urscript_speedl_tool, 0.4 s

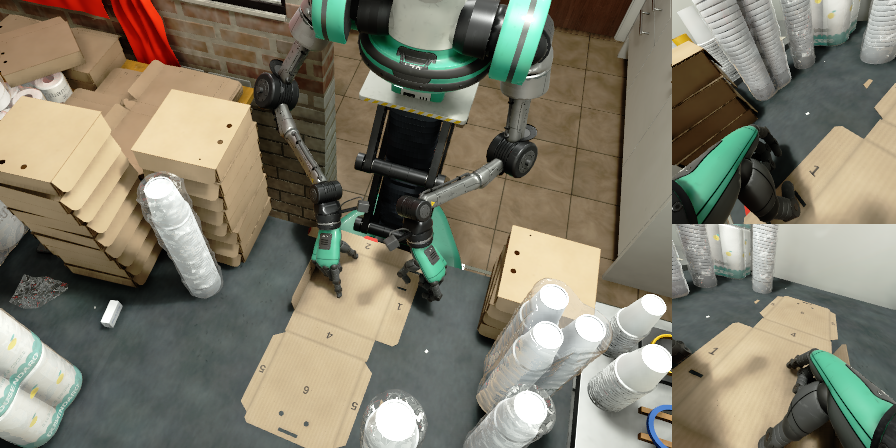R 7 1179 632, 39 91 -15, -37 0 -93, 72, tips 15 -12 123, 16 105 124, 7 44 74, -10 40 66, -22 39 59. L 171 1149 571, -28 95 -13, -74 -13 66, 24, tips 16 -20 106, 17 -74 107, 6 -44 74, -10 -40 66, -22 -39 60. Base. Camera 1192, -1 83 55, 100 2 0

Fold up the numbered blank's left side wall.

speedl(in_tool([-0.013, -0.001, 0.027, 0.00, 0.00, 0.00]), a=5) # right
rq_move(64) # right
set_thumb([0.000, 0.000, 0.000]) # right
set_index([0.000, 0.000, 0.000]) # right
set_middle([0.000, 0.000, 0.000]) # right
set_ring([0.000, 0.000, 0.000]) # right
set_little([0.000, 0.000, 0.000]) # right
speedl(in_tool([0.000, 0.000, 0.000, 0.00, 0.00, 0.00]), a=5) # left
rq_move(193) # left
set_thumb([0.000, 0.000, 0.000]) # left
set_index([0.000, 0.000, 0.000]) # left
set_middle([0.000, 0.000, 0.000]) # left
set_ring([0.000, 0.000, 0.000]) # left
set_little([0.000, 0.000, 0.000]) # left
set_base([0.000, 0.000, 0.000])
